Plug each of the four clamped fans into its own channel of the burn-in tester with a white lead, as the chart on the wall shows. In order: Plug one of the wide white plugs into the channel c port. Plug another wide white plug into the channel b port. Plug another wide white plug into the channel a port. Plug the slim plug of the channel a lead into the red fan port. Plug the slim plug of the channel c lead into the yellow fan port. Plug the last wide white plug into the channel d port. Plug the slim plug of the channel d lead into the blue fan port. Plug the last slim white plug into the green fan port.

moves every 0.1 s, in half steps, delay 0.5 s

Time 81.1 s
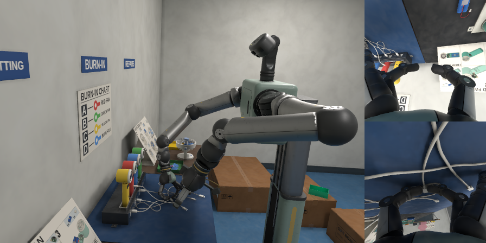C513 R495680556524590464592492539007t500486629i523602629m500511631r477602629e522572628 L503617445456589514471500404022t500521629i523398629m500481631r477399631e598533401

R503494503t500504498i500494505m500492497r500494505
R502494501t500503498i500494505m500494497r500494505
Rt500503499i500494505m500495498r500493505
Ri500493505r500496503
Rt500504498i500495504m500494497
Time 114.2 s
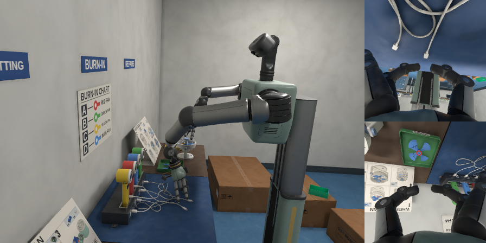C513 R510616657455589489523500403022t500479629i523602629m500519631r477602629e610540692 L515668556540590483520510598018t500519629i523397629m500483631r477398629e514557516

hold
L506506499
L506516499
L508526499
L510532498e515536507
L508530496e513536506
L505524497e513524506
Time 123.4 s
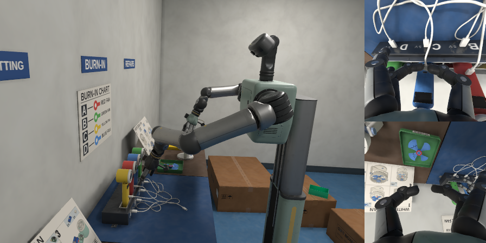C513 R510616656455589489523500403022t500479629i523602629m500519631r477602629e610541692 L456654564459590512481504402005t500513629i523423645m500490632r477423645e515575487

L500494500510500500500
L498496499507500501500
L500496500506500499500
L500498500
L501498498502500501500
hold
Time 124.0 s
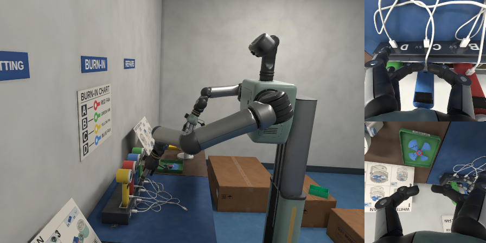C513 R510617657455589489523500403022t500479629i523602629m500519631r477602629e610541692 L456653564459590513481506402006t500514629i523423645m500490632r477423646e515575486

hold
hold
Lt500493496i500499500m500512492r500499499
L498498499m500513492
hold
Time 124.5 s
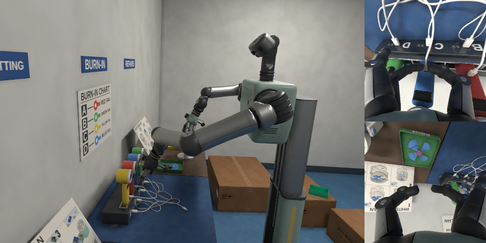C513 R510616656455589489523500403022t500479629i523602629m500519631r477602629e610541692 L455653565459590517481510402006t500514629i523423645m500490632r477423646e516576484

L498496499
L497496497
L497498497
L497498497t500492495m500514491
Lt500490494m500517489
Lt500489493m500519487
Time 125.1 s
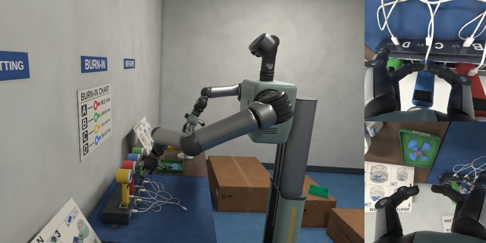C513 R510616656455589489523500403022t500479629i523602629m500519631r477602629e610541692 L455653565459589517482510402006t500514629i523422645m500490632r477422645e516576484

Lt500487491m500521485
Lt500486490m500523483
Lt500484489m500525481
hold
hold
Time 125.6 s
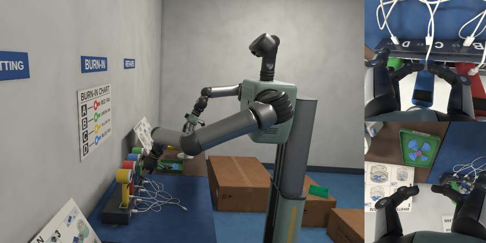C513 R510616656455589489523500403022t500479629i523602629m500519631r477602629e610541692 L454653565459590517481510402006t500514629i523422645m500490631r477422645e515576484

L498498499497500500500
L498498499494500501500
L497498500494500501500
hold
L496498499
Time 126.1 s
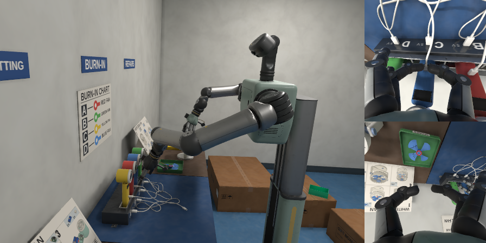C513 R510616656455589489523500403022t500479629i523602629m500519631r477602629e610541692 L454653565459590517481510402005t500514629i523422645m500490631r477422645e516576484

L496498499503500500500
L494498498
L494498498502500501500
hold
hold
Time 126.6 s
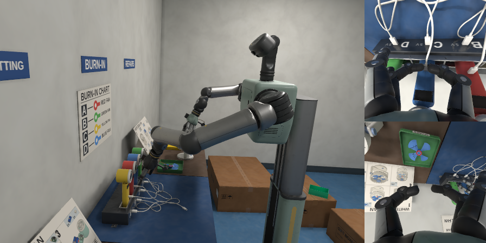C513 R510616656455589489523500403022t500479629i523602629m500519631r477602629e610541692 L454653565459590514481507402005t500514629i523422645m500490631r477422645e515575486

hold
L494498498503500500500
L493498499504500501500
L491498498504500501500
L491498498504500501500
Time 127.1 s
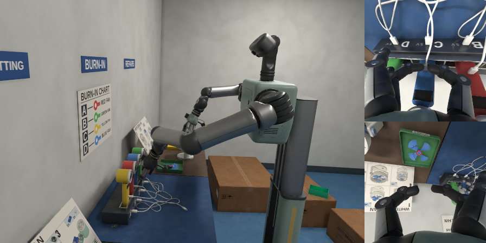C513 R510616656455589489523500403022t500479629i523602629m500519631r477602629e610541692 L454653565459590515481508402005t500514629i523422645m500490631r477422645e515575486

L490498500
L490498500499498502500
L490498500497498500500
L488498498
hold
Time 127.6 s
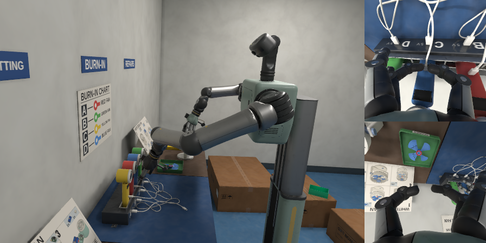C513 R510616656455589489523500403022t500479629i523602629m500519631r477602629e610540692 L454653565459589518481511402005t500514629i523422645m500490631r477422645e515576485

hold
hold
hold
L487498500499500502500
L487498500496500502500
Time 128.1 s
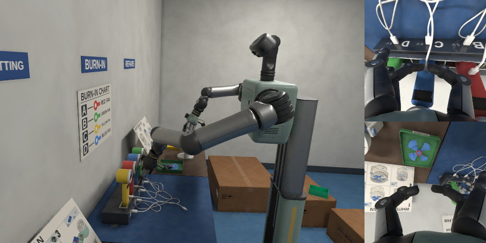C513 R510616656455589489523500403022t500479629i523602629m500519631r477602629e610540692 L454653565459590517481510402005t500514629i523422645m500490631r477422645e515575485

hold
L486498499
L484498500502498501500
L484498500
L488496498
L488496498502500501500
hold
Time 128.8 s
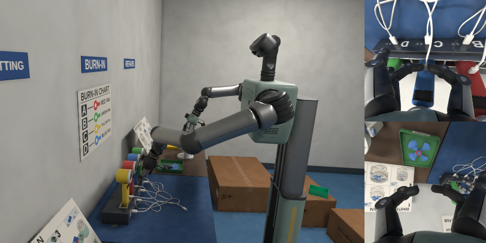C513 R510616656455589489523500403022t500479629i523602629m500519631r477602629e610540692 L454653565459590515481508402005t500514629i523422645m500490631r477422645e515575486

hold
L491500498t500492495m500514491
L495502496t500501500m500501500
L499502494m500499500
L504502493
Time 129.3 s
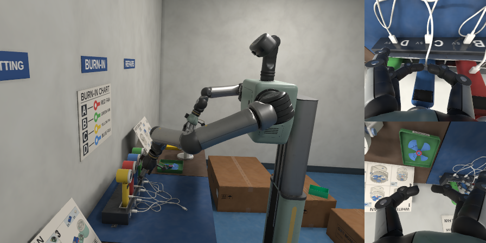C513 R510616656455589489523500403022t500479629i523602629m500519631r477602629e610540692 L453653565459590516481508402006t500514629i523422645m500490631r477422645e515575486

L512498492500504500500t500502500m500499500
L523494491500512500500t500502500m500499500
L532488490500524500500t500505500i500498499m500495499r500498499
L540484486501536498500t500505500i500487493m500493499r500488494
L547484484501550498500t500503500i500482489m500495499r500483491
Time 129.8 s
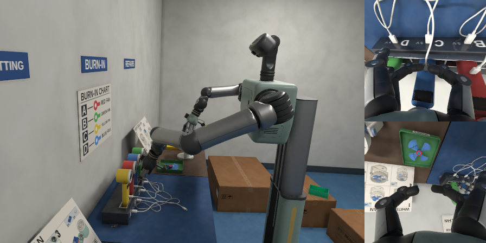C513 R510617657455589489523500403022t500479629i523602629m500519631r477602629e610540692 L453653565458590516481509402006t500514629i523422645m500490631r477422645e515575486

L554486482500564500500i500482488r500484490e501478439
L555490478500574500500i500487491r500488491
L550494477501580498500i500492494r500493494
L546498476501582498500i500495496r500491492
L543502476501584498500r500492493
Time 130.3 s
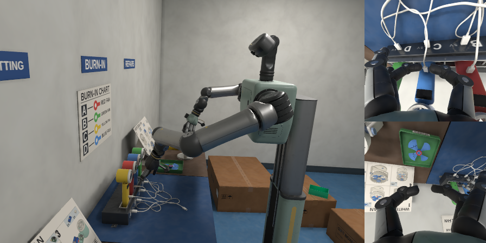C513 R510616656455589489523500403022t500479629i523602629m500519631r477602629e610541692 L459652563462590523465509407015t500518629i523419644m500485631r477419643e516575477

L542504477500582497500
L539504478498580499500
L541508479500582500500
L541510479501582498500
L537510476500582500500
